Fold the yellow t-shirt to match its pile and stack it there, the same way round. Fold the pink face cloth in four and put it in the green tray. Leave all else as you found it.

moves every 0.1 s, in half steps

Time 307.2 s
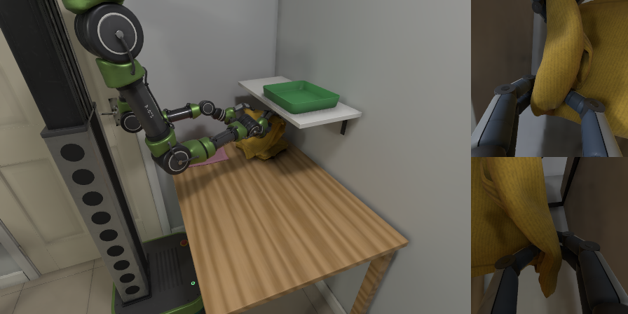C532 R544614528554488583493401490004t500488645i512509647m488508647e447602423 L521617552597488519512599502005t500510643i512488645m488489645e384604508

R535508535 L534508533
R534510533 L534510533
R534510533 L534510533
R533512531 L534510533
R533510531 L532512532
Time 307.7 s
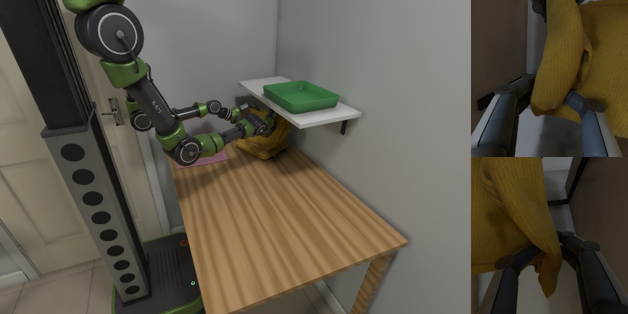C532 R551617535554488583493401489004t500488645i512509647m488508647e455598430 L528619560597488519512599502005t500510643i512488645m488489645e393605512

R530510528 L530512528
R526510524 L526510524
R519508518 L519508518
R514504511 L513504514
R507502506
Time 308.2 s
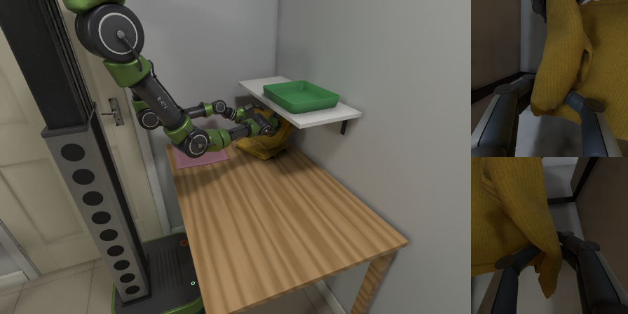C532 R556619540554488583493401490004t500488645i512509647m488508647e461595435 L534622565597488519512599502005t500510643i512488645m488489645e400605515

L503500503
hold
L499498498
R499498498
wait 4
R498496496
hold
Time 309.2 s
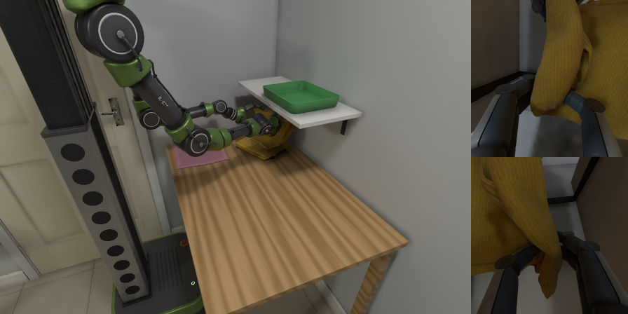C532 R557619541554488583493401490004t500488645i512509647m488508647e462594436 L534622565597488519512599502005t500510643i512488645m488489645e400604515

hold
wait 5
R504498500 L504498500
R511498504 L510498502
R521498508 L520498506
R527498512 L526498510
